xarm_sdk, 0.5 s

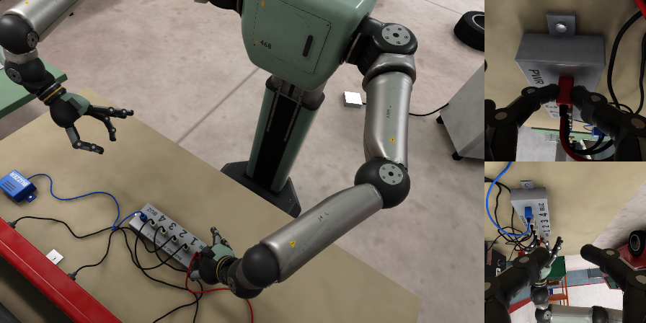R 565 -269 195, -11 69 -71, -99 -10 5, 29, tips 0 -24 145, 23 102 129, 0 22 146, -23 103 129. L 630 96 56, -10 -58 -81, 99 -11 -5, 7, tips 0 13 142, 23 -78 145, 0 -12 146, -23 -78 145. Base. Camera 826 246 853, -54 -23 -81, -54 83 12
right.set_servo_cartesian([565.4, -269.1, 195.4, 175.9, 44.4, -86.9])
right.set_gripper_position(194)
right.move_thumb(0.0, -24.1, 144.7)
right.move_index(23.0, 102.1, 129.2)
right.move_middle(0.0, 22.4, 146.5)
right.move_ring(-23.0, 102.6, 129.3)
left.set_servo_cartesian([630.4, 95.9, 56.3, -176.6, 35.7, 85.7])
left.set_gripper_position(47)
left.move_thumb(0.0, 12.8, 142.4)
left.move_index(23.0, -77.7, 145.0)
left.move_middle(0.0, -11.8, 145.7)
left.move_ring(-23.0, -77.9, 145.4)
base.move(0.0, 0.0, 0.0)

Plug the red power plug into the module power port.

right.set_servo_cartesian([567.1, -269.0, 194.7, 175.7, 44.4, -87.0])
right.set_gripper_position(196)
right.move_thumb(0.0, -24.3, 144.6)
right.move_index(23.0, 102.3, 129.0)
right.move_middle(0.0, 22.7, 146.4)
right.move_ring(-23.0, 102.5, 129.4)
left.set_servo_cartesian([629.4, 96.6, 55.5, -176.2, 35.2, 85.9])
left.set_gripper_position(0)
left.move_thumb(0.0, -22.9, 117.5)
left.move_index(23.0, -77.8, 144.9)
left.move_middle(0.0, 40.7, 97.0)
left.move_ring(-23.0, -77.8, 145.5)
base.move(0.2, 0.0, 0.0)
